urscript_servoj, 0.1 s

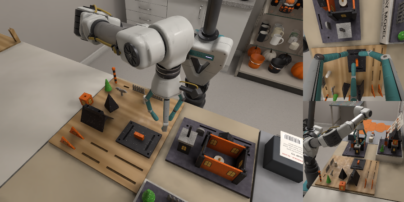R joints 133 25 -91 88 -64 101 -81, 527 -2 174, 0 1 -100, 84 -55 -1, 37, tips 0 -25 200, 21 12 199, -22 13 199. Torso joints 168. Base. Camera 857 118 651, -61 -30 -74, -46 89 1
servoj([2.3153, 0.4329, -1.5820, 1.5427, -1.1248, 1.7617, -1.4095])
rq_move(201)
set_thumb([0.000, -0.025, 0.200])
set_index([0.021, 0.012, 0.199])
set_middle([-0.022, 0.013, 0.199])
set_torso([0.168])
set_base([0.000, 0.000, 0.0000])

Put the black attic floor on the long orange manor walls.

servoj([2.2314, 0.5584, -1.5626, 1.6267, -1.2131, 1.7711, -1.7960])
set_index([0.022, 0.012, 0.199])
set_base([0.000, 0.000, -0.0001])
